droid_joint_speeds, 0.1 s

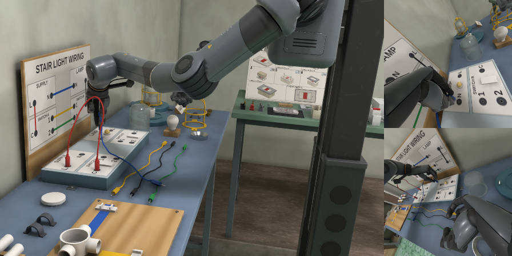R joints -22 74 -10 116 120 -43 20, 368 -250 1002, -30 87 -39, 88 9 -47, 12, tips 18 27 108, 26 66 110, 6 44 75, -13 40 66. L joints 44 11 -45 66 53 -53 -22, 626 -67 953, 2 -3 -100, -45 89 -4, 1, tips 17 -37 124, 24 -56 125, 6 -53 125, -14 -43 57. Torso joints 832. Base. Camera 194 1232 1366, 10 -95 -30, -99 -12 6

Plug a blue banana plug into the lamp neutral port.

[0.00, 0.00, 0.00, 0.01, 0.00, 0.01, 0.01, 0.87, 0.000, 0.000, 0.000, 0.000, 0.000, 0.000, 0.000, 0.000, 0.000, 0.000, 0.000, 0.000, 0.00, 0.00, 0.00, -0.03, 0.01, 0.02, -0.02, 1.00, 0.000, 0.000, 0.000, 0.000, 0.000, 0.000, 0.000, 0.000, 0.000, 0.000, 0.000, 0.000, 0.000, 0.000, 0.000, 0.00]
